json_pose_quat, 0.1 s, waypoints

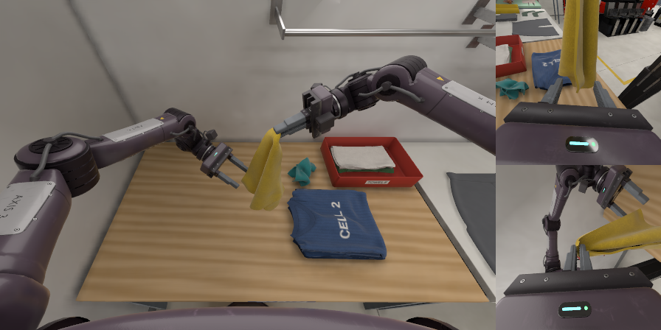R 493 -76 524, -29 90 -31, 9 -29 -95, 6. L 513 24 311, -42 -81 -41, -89 46 0, 60. Base. Head 0 50. Camera 135 -1 830, 64 0 -77, 0 -100 0
{"right": {"position": [0.493, -0.076, 0.524], "rotation": [0.581, -0.799, -0.126, 0.093], "gripper": 0.006}, "left": {"position": [0.513, 0.024, 0.311], "rotation": [0.464, 0.435, -0.718, 0.281], "gripper": 0.060}, "base": [0.000, 0.000, 0.000], "head": [0.001, 0.875]}

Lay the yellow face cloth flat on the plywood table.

{"right": {"gripper": 0.007}, "left": {"position": [0.506, 0.014, 0.306], "rotation": [0.465, 0.436, -0.717, 0.281]}, "head": [0.001, 0.877]}
